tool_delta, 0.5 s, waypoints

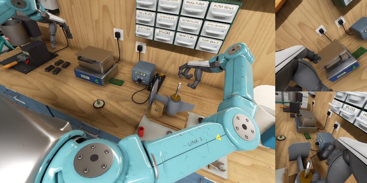R 218 403 488, -39 91 -15, -37 0 93, 30, tips 16 16 107, 16 78 107, 6 44 74. L -343 302 648, 0 100 0, -29 0 -96, 96, tips 15 12 123, 21 -106 124, 4 -106 125. Base. Camera 643, 2 69 72, 100 -4 0

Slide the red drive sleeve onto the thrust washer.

R625469553493500515499t500500500i500500499m500500500 L500500500 B500500500
